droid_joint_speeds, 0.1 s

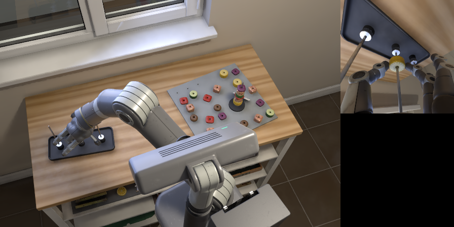R joints -32 37 -5 108 17 11 -100, 625 310 937, 38 22 -90, -32 94 9, 39, tips 0 -32 176, 30 95 176, 0 30 178, -30 95 176. Torso joints 815. Base. Camera -228 314 2266, 48 -26 -84, -48 -88 0

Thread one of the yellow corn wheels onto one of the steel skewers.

[0.09, 0.18, 0.11, -0.02, 0.03, -0.20, 0.04, 0.84, 0.000, -0.039, 0.005, 0.000, 0.000, 0.000, 0.000, 0.051, 0.011, 0.000, 0.000, 0.000, 0.000, 0.000, 0.000, 0.00]
